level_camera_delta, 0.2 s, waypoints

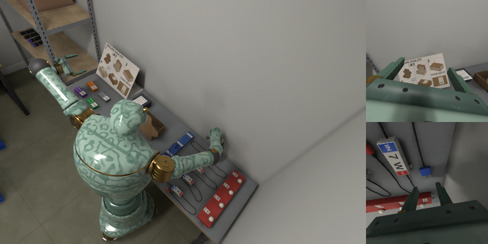R 501 1321 716, 41 86 -29, 58 0 82, 44. L -524 990 1135, 73 7 68, 60 41 -69, 110. Base. Camera 1394, 14 80 59, 99 -17 0

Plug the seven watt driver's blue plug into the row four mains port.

R500515501 L500500500
